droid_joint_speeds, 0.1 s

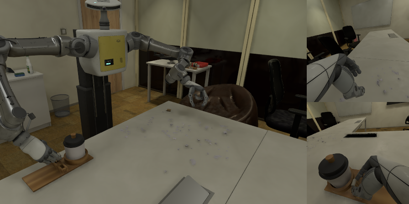R joints 3 97 -46 90 163 -35 -38, 381 -567 807, -14 61 -78, 98 -3 -20, 12, tips 15 28 134, 17 65 136, 7 47 71, -11 45 64. L joints 63 49 -82 113 20 -78 135, 693 129 923, 31 -31 -90, -81 -59 -8, 38, tips 14 -23 134, 26 -78 135, 7 -78 135, -11 -44 71. Torso joints 730. Base. Camera 1160 -887 1365, -57 73 -37, 78 62 2

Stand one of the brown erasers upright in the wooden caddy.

[-0.53, -0.49, 0.81, -0.57, 0.08, -0.70, -0.18, 1.00, 0.000, 0.013, -0.005, -0.001, -0.010, -0.001, 0.000, 0.000, 0.000, 0.000, 0.000, 0.000, -0.01, 0.00, 0.01, -0.01, 0.00, 0.00, -0.01, 0.63, 0.000, 0.000, 0.000, 0.000, 0.000, 0.000, 0.000, 0.000, 0.000, 0.000, 0.000, 0.000, 0.001, 0.000, 0.000, 0.00]
